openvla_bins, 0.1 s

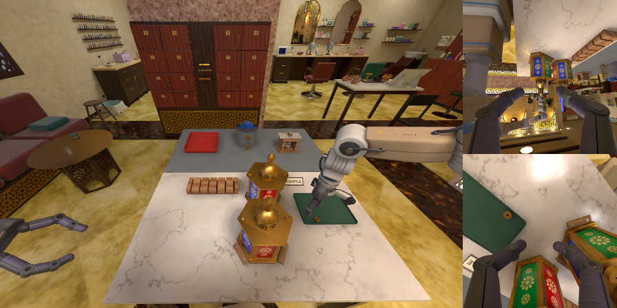R 310 209 589, -2 80 59, -77 37 -52, 41, tips 0 -29 146, 0 29 146. L -367 204 356, 79 31 53, -26 -61 75, 49, tips 0 33 146, 0 -32 147. Base. Camera 702, 0 -78 -63

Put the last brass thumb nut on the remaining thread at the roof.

142 136 143 126 145 140 83 128 128 128 128 128 128 128 128 128 128 128 128 100 128 128 128 128 128 128 128 128 128
